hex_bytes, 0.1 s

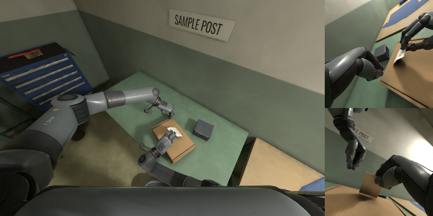R 59 637 292, 57 43 69, 47 -87 16, 0, tips 17 41 123, 24 54 124, 6 54 125, -13 49 121. L 44 623 411, 17 99 -3, -98 17 14, 0, tips 16 -41 123, 24 -52 124, 6 -51 125, -13 -51 121. Base. Head 0 52. Camera 799, 0 79 62, 100 0 0

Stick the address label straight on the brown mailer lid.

8028037FC800800800FF98008008008008008008008008008008008007FF80D84D800800800FFF800800800800800800800800800800800800800800800800800
